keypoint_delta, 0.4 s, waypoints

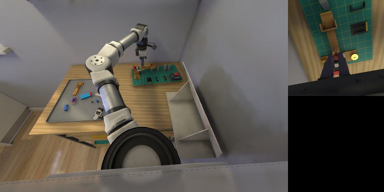R -13 458 636, 0 100 0, 13 0 -99, 12. Base. Head -3 54. Camera 572, 0 81 58, 100 0 0

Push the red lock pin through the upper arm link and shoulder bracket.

R499502500502500488499500512 B500500500 E498497
